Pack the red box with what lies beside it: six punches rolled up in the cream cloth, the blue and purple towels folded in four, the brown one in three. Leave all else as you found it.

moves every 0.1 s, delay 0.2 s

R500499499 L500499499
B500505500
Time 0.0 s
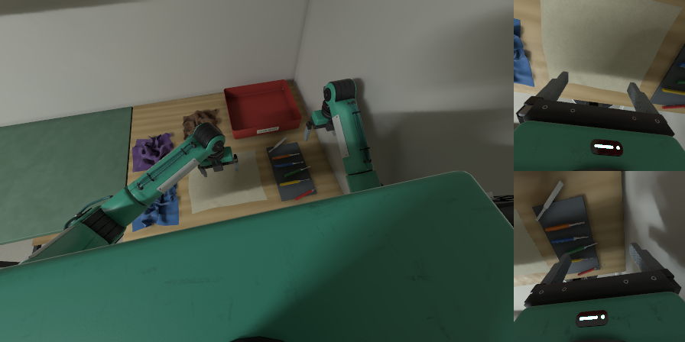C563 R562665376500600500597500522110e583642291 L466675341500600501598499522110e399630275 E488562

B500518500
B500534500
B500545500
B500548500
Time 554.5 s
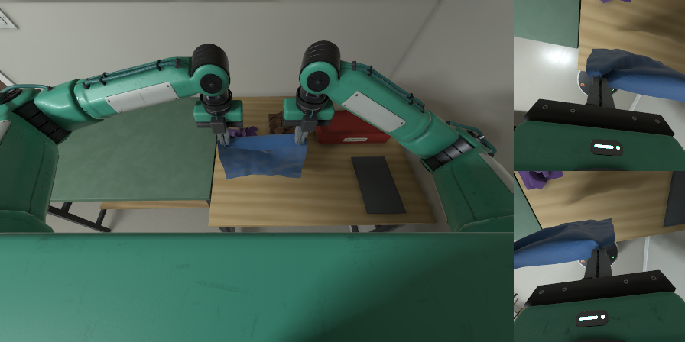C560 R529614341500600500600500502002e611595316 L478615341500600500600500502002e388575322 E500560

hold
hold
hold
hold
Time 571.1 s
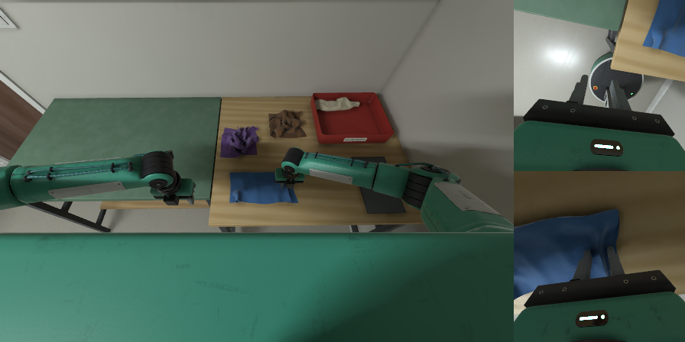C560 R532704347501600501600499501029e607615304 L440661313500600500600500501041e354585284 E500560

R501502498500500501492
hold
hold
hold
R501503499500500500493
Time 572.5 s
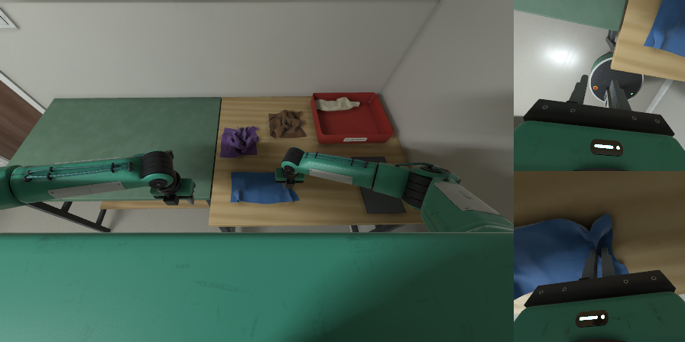C560 R532704347500600500600500501008e607615304 L439661313500600500600500501041e354585284 E500560

hold
hold
R501503499500499500490
hold
R502503499
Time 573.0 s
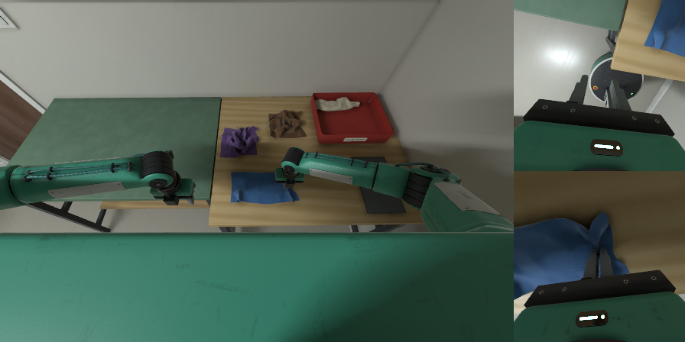C560 R532704347500600500600500501003e607615304 L440661313500600500600500501041e354585284 E500560

hold
hold
R502502498
hold
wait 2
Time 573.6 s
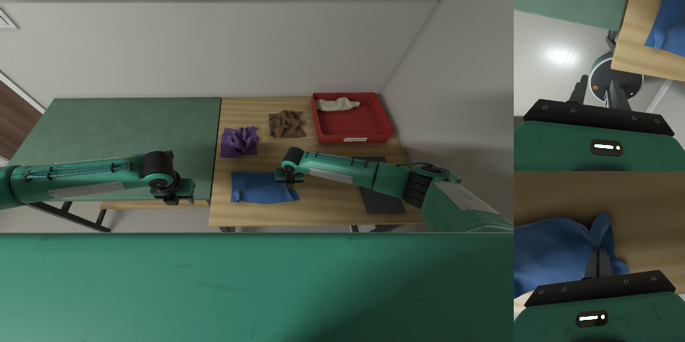C560 R532703347500600500600500502002e607615305 L440661313500600500600500501041e354585284 E500560

R501498499
R501496499
R501493499
R500489498500501500500
R498486499
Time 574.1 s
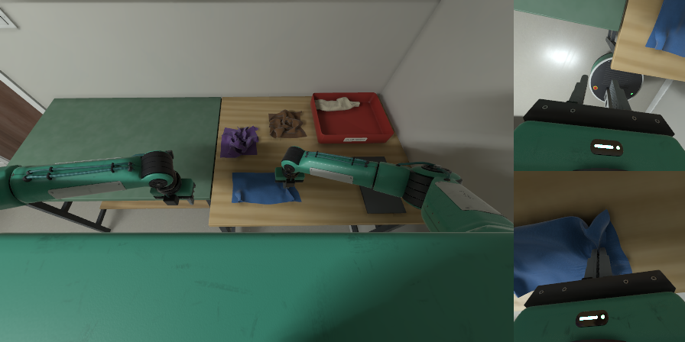C560 R532702347500600500600500502002e608614304 L440661313500600500600500501041e354585284 E500560

R498487499
R498488499
R499491499
R499494499
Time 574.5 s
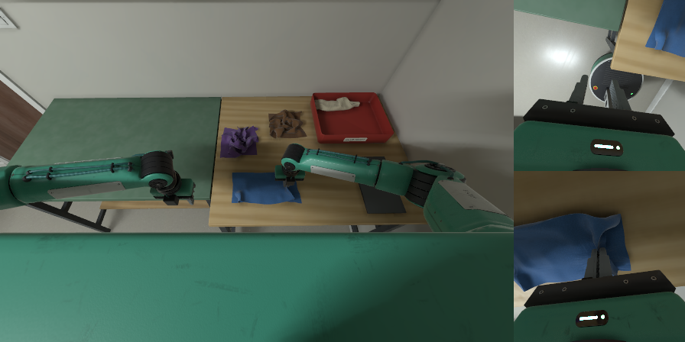C560 R531698347500600500600500501002e609613305 L439661313500600500600500501041e354585283 E500560

R500498499
hold
hold
hold
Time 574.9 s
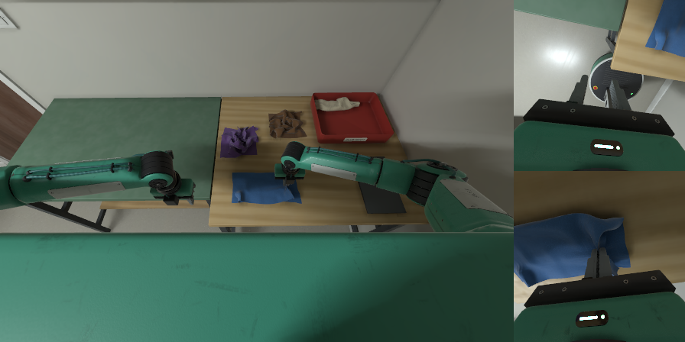C560 R530695347500600500600500501002e609612305 L439661313500600500600500501041e354585283 E500560

R502500499
R504502499
R506505499
R506506500
R504508500
R502509499
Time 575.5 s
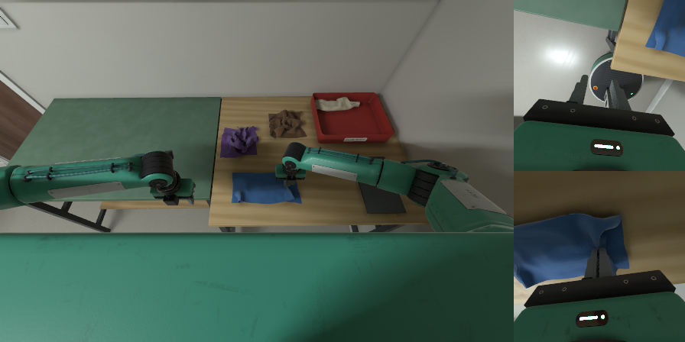C560 R532697346500600500600500501002e610613305 L439661313500600500600500501041e354585283 E500560

R500509499
R498507499
R497506499
R498505499500500501510
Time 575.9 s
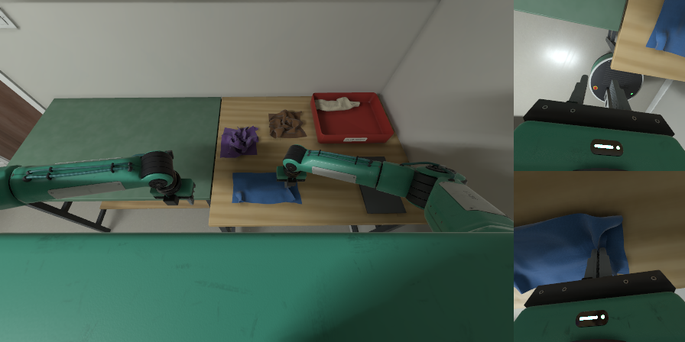C560 R533700347500600500600500501002e609614304 L439661313500600500600500501041e354585283 E500560

R500503500500500501507
R503502500500500500507
R504501499
R504500499500500500509
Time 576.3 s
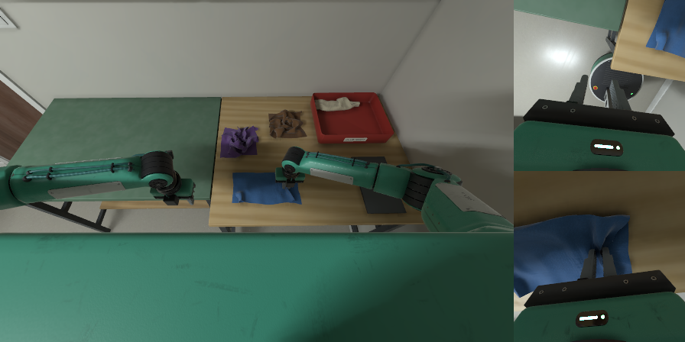C560 R532703347500600500600500501009e608615304 L440661313500600500600500501041e354585283 E500560

R503499499
R503499499501500500509
R504499499
R504499499500500500510
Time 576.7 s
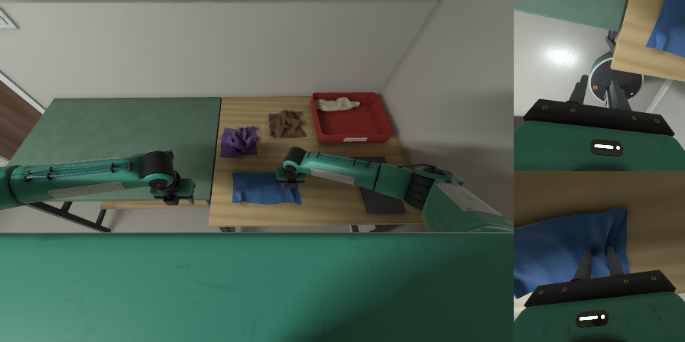C560 R533703347500600500600500501027e608615303 L439661313500600500600500501041e354585283 E500560

R503499499
R503499499
hold
R501498499
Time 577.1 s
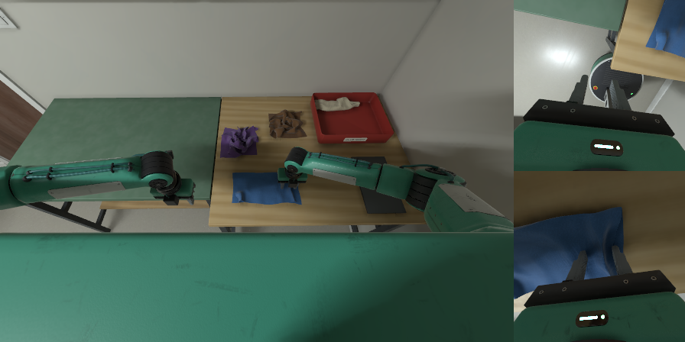C560 R534703347500600500600500501046e609615303 L439661313500600500600500501041e354585283 E500560

R500494499
R499490500e501494505
R496486500
R493484499500500500503
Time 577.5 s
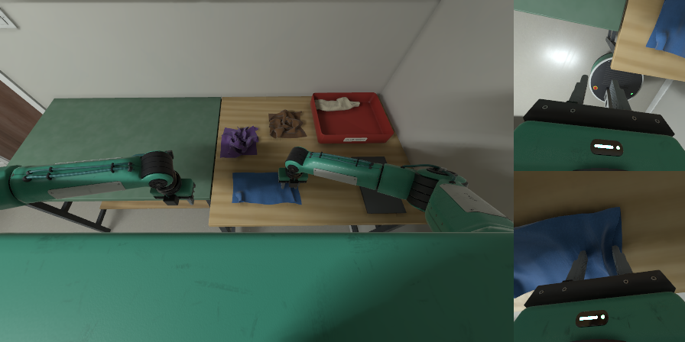C560 R535702347500600500600500501046e610614303 L439661313500600500600500501041e354585283 E500560

R488484498
R485484498500500500514
R481485499
R478487499500500500512
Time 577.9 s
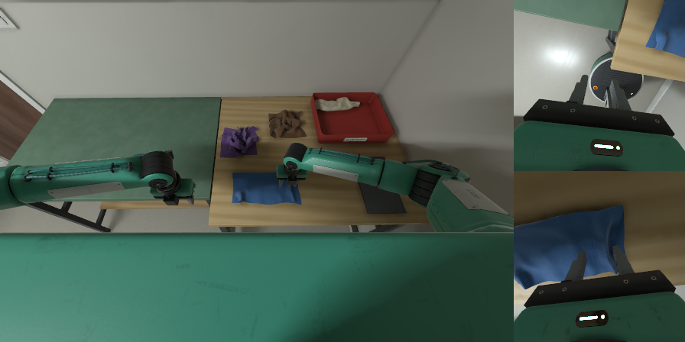C560 R531696346500600500600500501049e610612305 L439661313500600500600500501041e354585283 E500560

R477489498
R477491498500500500512
R477493498
R478494499500500500509
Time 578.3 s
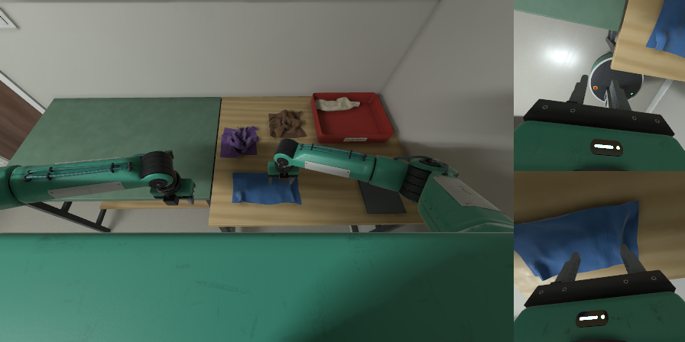C560 R523691346500600500600500501073e604613308 L439661313500600500600500501041e354585283 E500560

R480495499e483500509
R482495499500500500506
R485496499
R489497498
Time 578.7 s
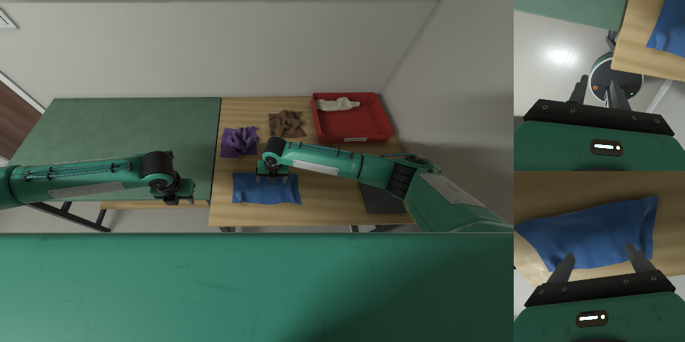C560 R513688346500600500600500501094e597613311 L440661313500600500600500501041e354585283 E500560

R494498498
hold
hold
hold
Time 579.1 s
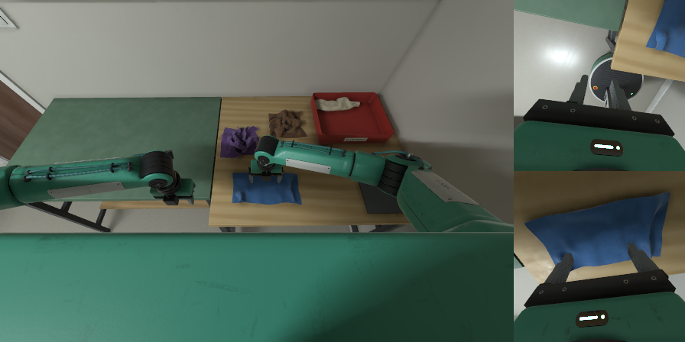C560 R508687346500600500600500501100e593614313 L440661313500600500600500501041e354584283 E500560

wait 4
R502504499
R502508499
R502512499
R502514500
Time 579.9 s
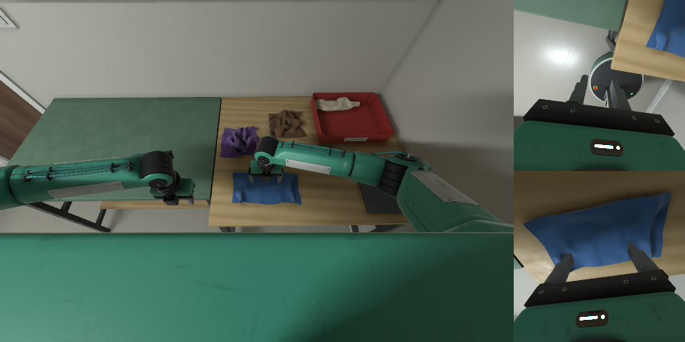C560 R508688346500600500600500501100e593614313 L440661313500600500600500501041e354584283 E500560

R502516499
R502516499
R502516499
R502514499
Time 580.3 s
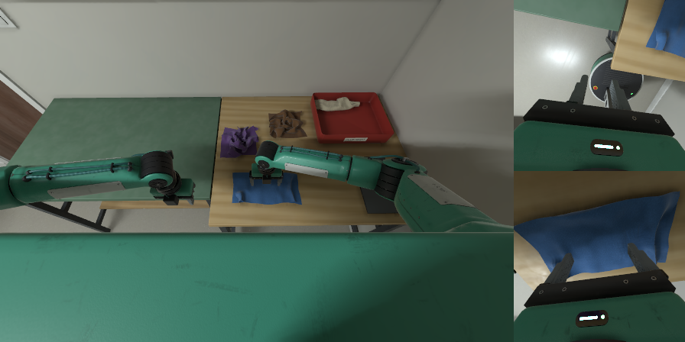C560 R509695346500600500600500501100e592616311 L440661313500600500600500501041e354584283 E500560

R502512499
R502510499
hold
hold
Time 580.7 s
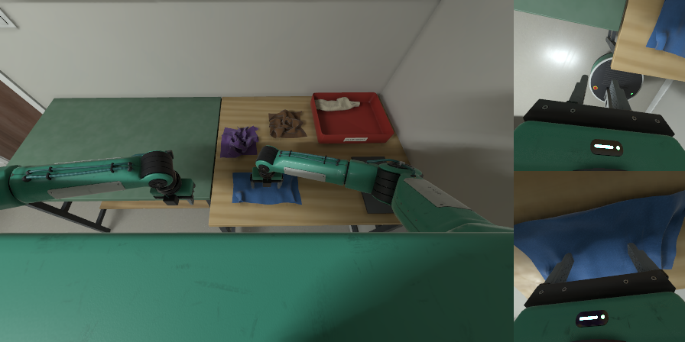C560 R509701346500600500600500501100e591619309 L440661313500600500600500501041e354584283 E500560

R501499499
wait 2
R501501499
R501502499
R501503499
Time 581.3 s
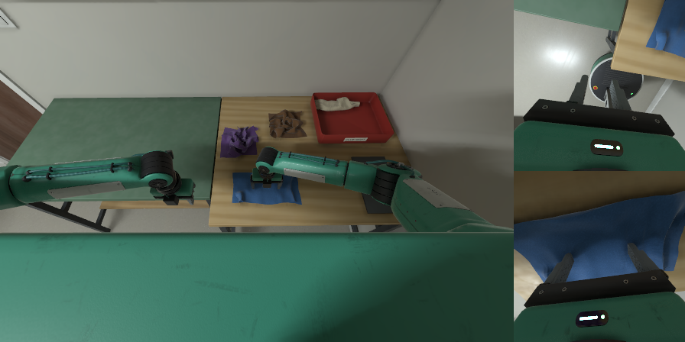C560 R509702346500600500600500501100e590619309 L440661313500600500600500501041e354584283 E500560

R501503499
R501503499
R501503500500500500490
hold
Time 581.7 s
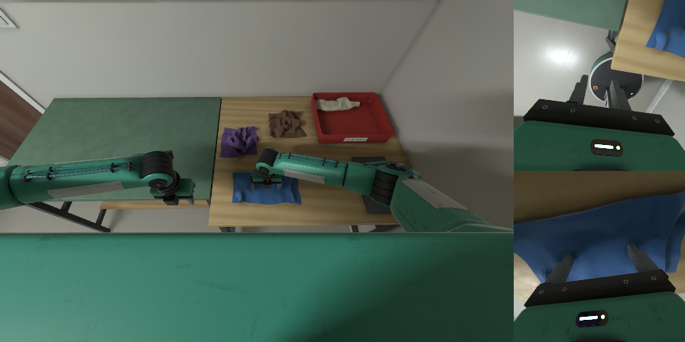C560 R509704346500600500600500501100e590620309 L440661313500600500600500501041e354584283 E500560

R501503499
hold
R501503499500500500490
hold
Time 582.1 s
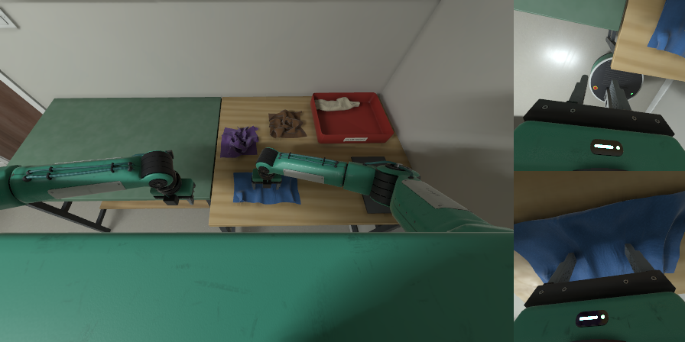C560 R509704346500600500600500501090e590620309 L440661313500600500600500501041e354585284 E500560

hold
R501502499
R501502499501500500492
hold
R502502499500500500490
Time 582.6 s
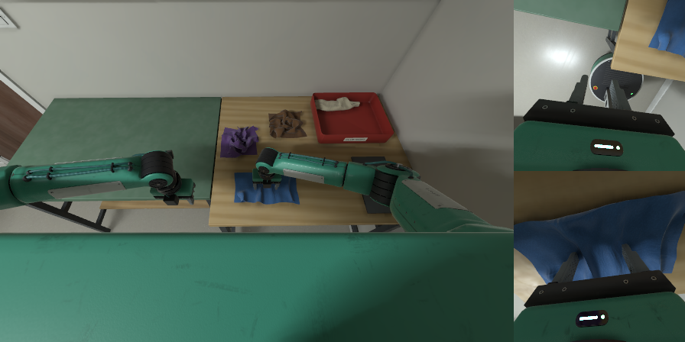C560 R509704346500600500600500501073e590620309 L440661313500600500600500501041e354585284 E500560

R502503499
hold
hold
R501502499500500500490
hold
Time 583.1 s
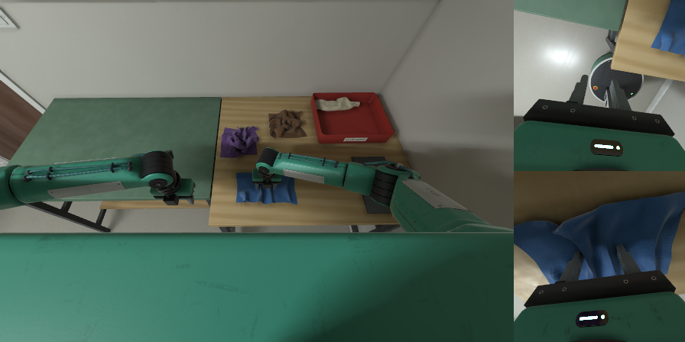C560 R509704346500600500600500501063e590620309 L440661313500600500600500501041e354585284 E500560

R501503499
hold
R502502498500500500490
R502502499500500500490
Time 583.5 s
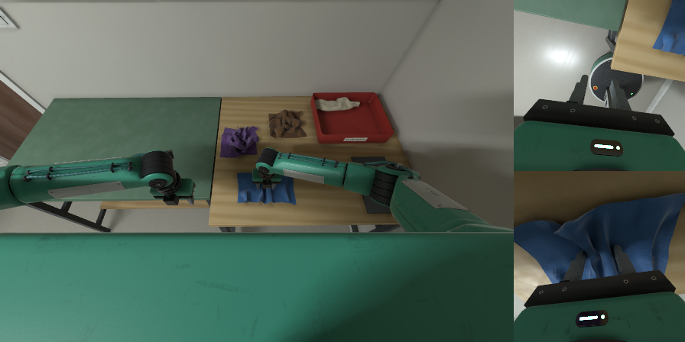C560 R509704346500600500600500501053e590620309 L440661313500600500600500501041e354585284 E500560

R501503499
hold
R501503499500500500492
hold
R502502499500500500490
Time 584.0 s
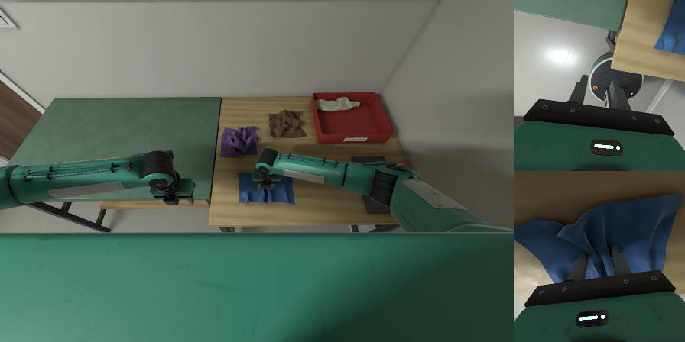C560 R509704346500600500600500501044e590620309 L440661313500600500600500501041e354585284 E500560

hold
R502503499
hold
R502503498500500500490
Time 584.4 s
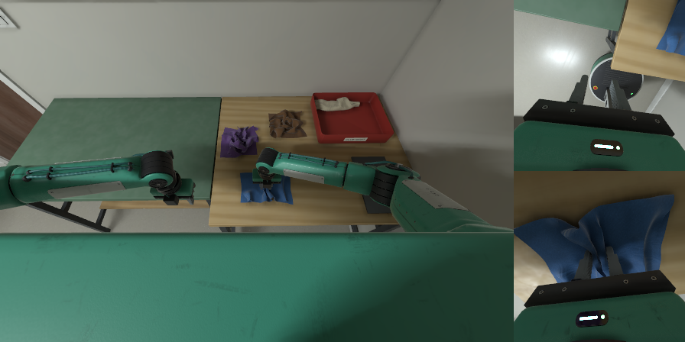C560 R509704346500600500600500501026e590620309 L440661313500600500600500501041e354585284 E500560

R501503499500500500490
R501503499500500500492
hold
R502502498500500500495
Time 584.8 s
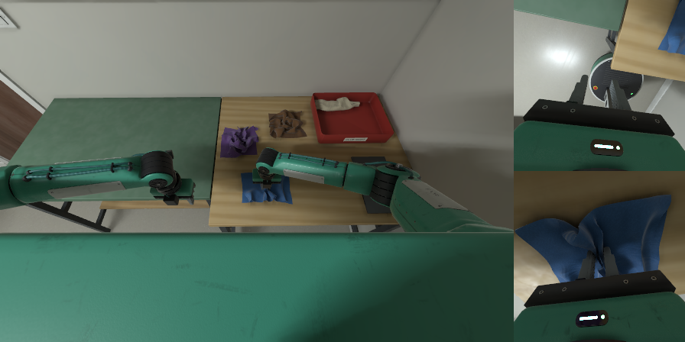C560 R509704346500600500600500501017e590620309 L440661313500600500600500501041e354585284 E500560

R502503498500500500495
hold
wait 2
R502503498500500500490
hold
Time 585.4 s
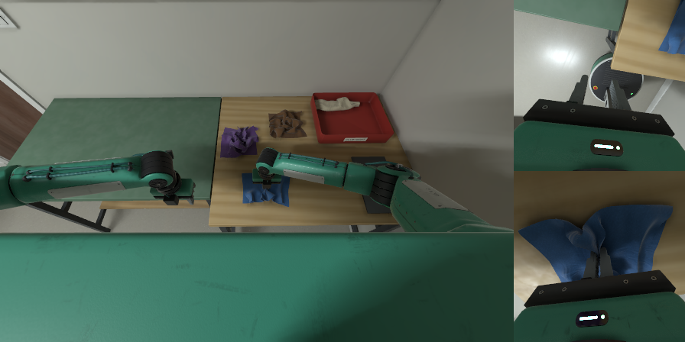C560 R509704346500600500600500501005e590620309 L440661313500600500600500501041e354585284 E500560

hold
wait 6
R501495499
R502490499
R501484499
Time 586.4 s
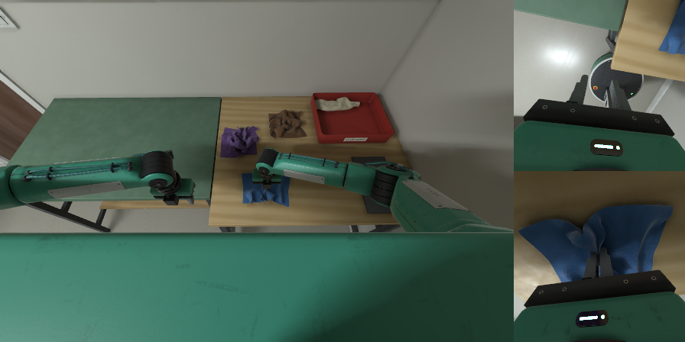C560 R509704346499600500600501501004e590620309 L440661313500600500600500501041e354585284 E500560

R501479499
R501475500
R501473499
R502471500499500499500
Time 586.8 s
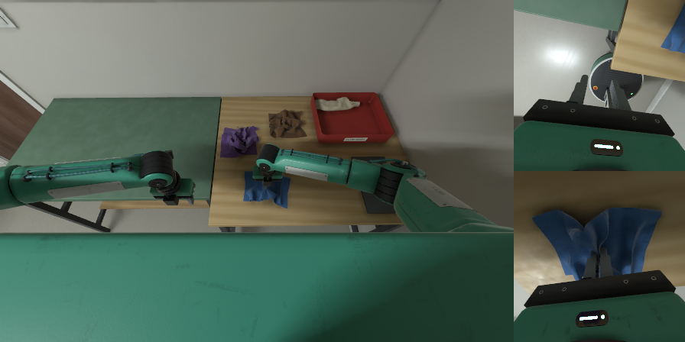C560 R509696346500600500600500501004e592618309 L440661313500600500600500501041e354584283 E500560

R502470501e505487509
R502469501
R503469500500500500500
R503469501
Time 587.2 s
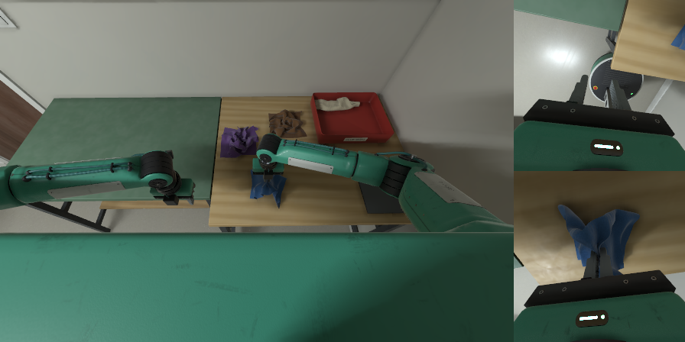C560 R510684346500600500600500501004e595614312 L440661313500600500600500501041e354584283 E500560

R504469501
R504470502
R504473502
R504475502
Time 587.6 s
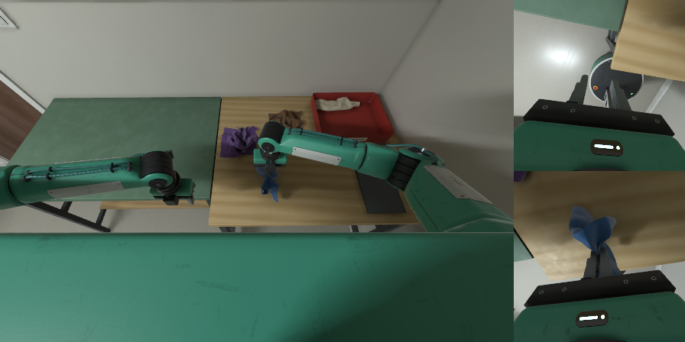C560 R511671347500600500600500501004e597609314 L440661313500600500600500501041e354584283 E500560

R505478502e504488506
R504481501
R504485501
R502492500
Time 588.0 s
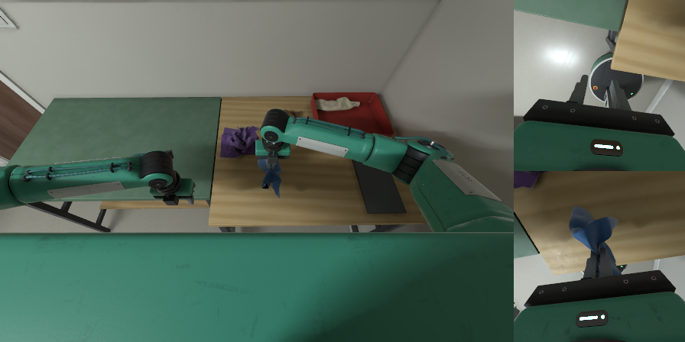C560 R512662348500600500600500501004e599605316 L440661313500600500600500501041e354584283 E500560

hold
R501499499
R501499499
hold
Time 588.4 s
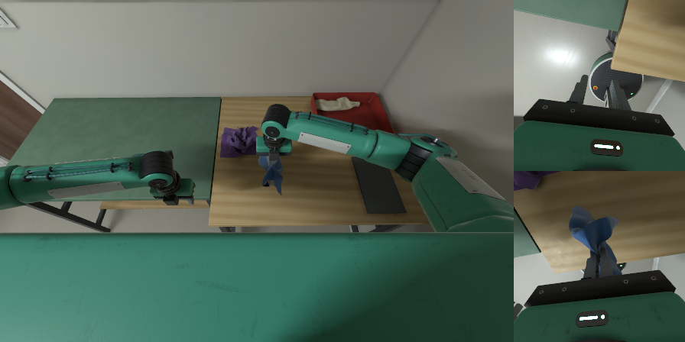C560 R513658349501600500600499501004e600603317 L439661313500600500600500501041e354584283 E500560

hold
hold
hold
hold
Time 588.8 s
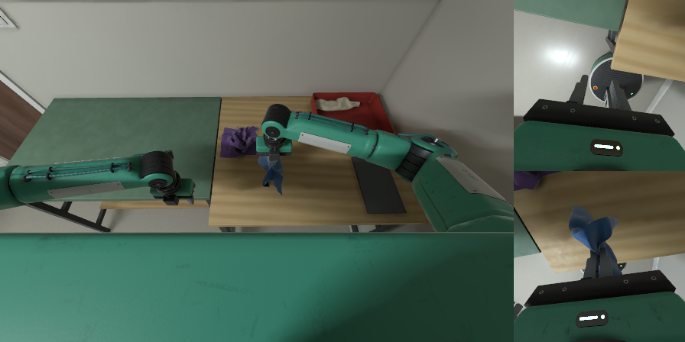C560 R513658349500600500600500501004e600603317 L440661313500600500600500501041e354584283 E500560

hold
hold
hold
hold
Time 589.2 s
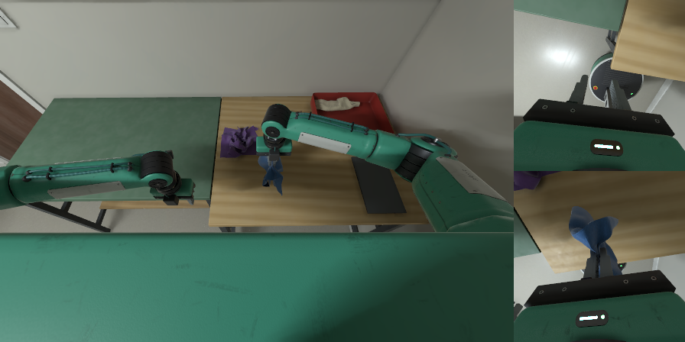C560 R513658349500600500600500501004e600603317 L440661313500600500600500501041e354584283 E500560

R500498502500495500500
R499498505500491500500
R498498506501488499500
R498498506501487499500
R498498507501486499500
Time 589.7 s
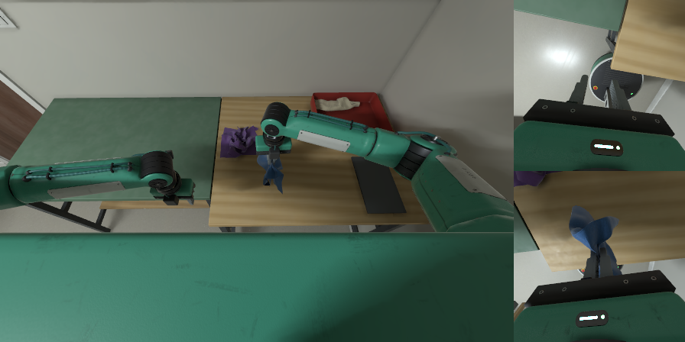C560 R512658351501600500600499510004e600602318 L439661313500600500600500501041e354584283 E500560

R498498507501486500500
R498498507501485500500
R498498508500484499500
R498498508500484499500
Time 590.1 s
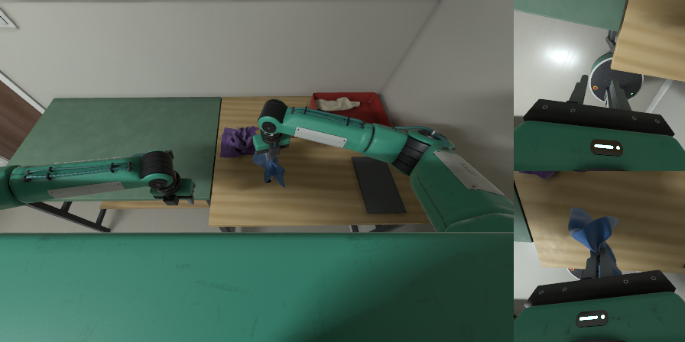C560 R511658354501600501595498530004e598600320 L440661313500600500600500501041e354584283 E500560

R497499508501483500500
R497500509501483500500
R498499509501483499500
R498499509501483499500e494491507
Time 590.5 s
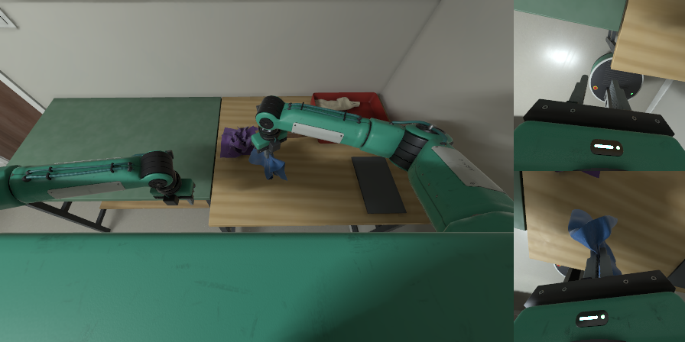C560 R510658358502600502585497552004e596597322 L440661313500600500600500501041e354584283 E500560

R497500508501483500500e494491507
R497500509501483500500
R497500509501482499500
R497501508501482499500
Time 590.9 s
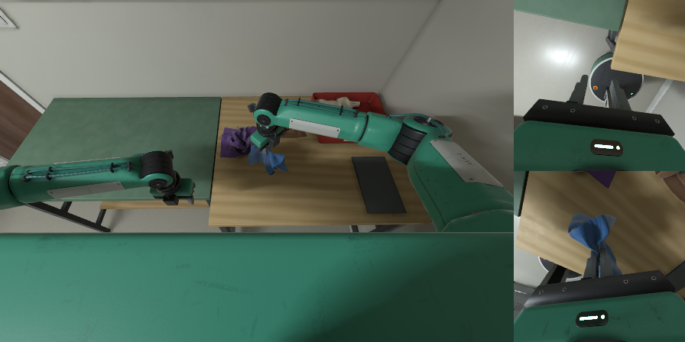C560 R508658362502600504570496571004e594594325 L440661313500600500600500501041e354584283 E500560

R498501508501483499500
R498502508501483500500
R498502508501484500500
R498502508501484499500
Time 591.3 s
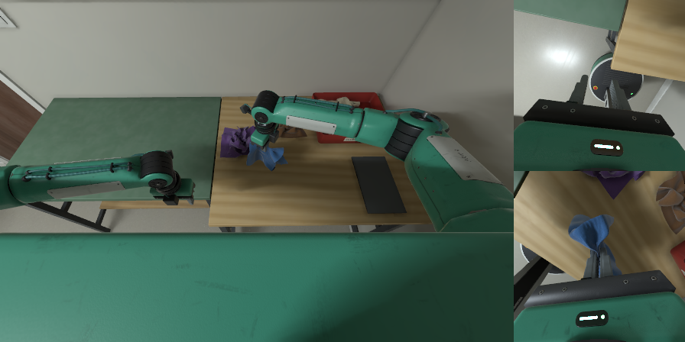C560 R507658366502600506549494587004e591592327 L440661313500600500600500501041e354584283 E500560

R498502508501484499500
R498503507501485500500
R498503506501485500500
R498503505501486500500
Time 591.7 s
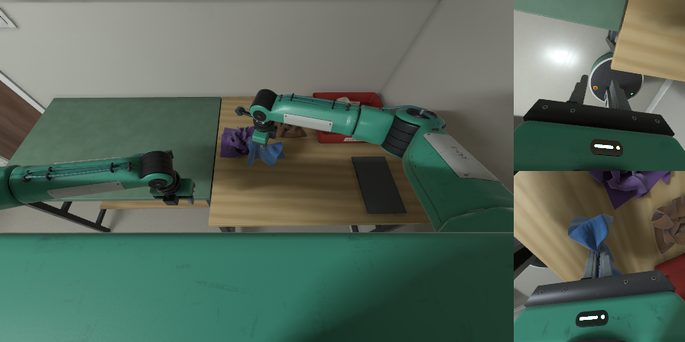C560 R506660369502600507530493595004e589591328 L440661313500600500600500501041e354584283 E500560

R498503505501487500500
R499503505501488499500
R499503505501489499500
R499505502502493500500
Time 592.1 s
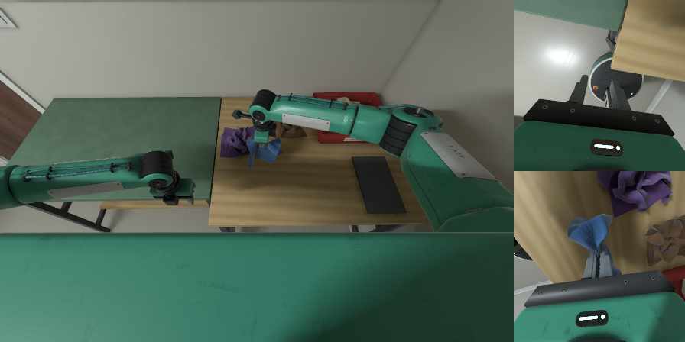C560 R504662373500600509508492599004e588590328 L440661313500600500600500501041e354584283 E500560

R501509500503497500500e498501500
R502512498504499500500
R501512497505500500500
R501514494506500500500
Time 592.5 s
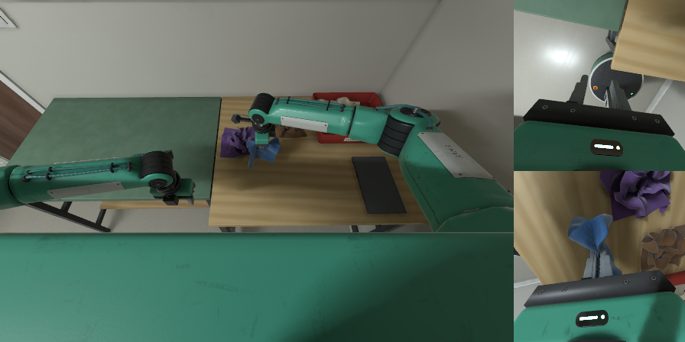C560 R504665374500599511499489599004e587591328 L440661313500600500600500501041e354584283 E500560

R501515493506500500500
R501516491506500500500
R501516490507500501500
R501517488507500500500
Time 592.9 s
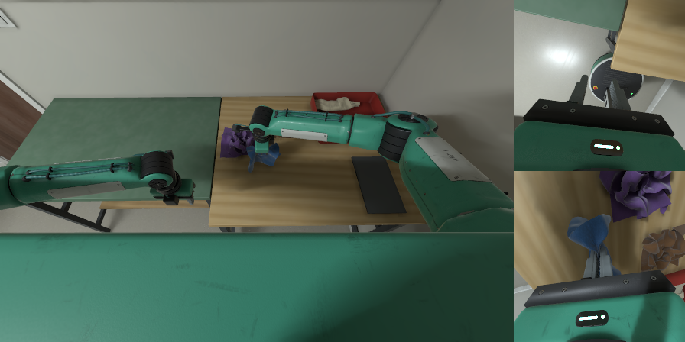C560 R504672372500598520499480598004e587594327 L440661313500600500600500501041e354584283 E500560

R501517488507500500500
R500516486507499500500
R501517486508499500500
R501517486508500500500
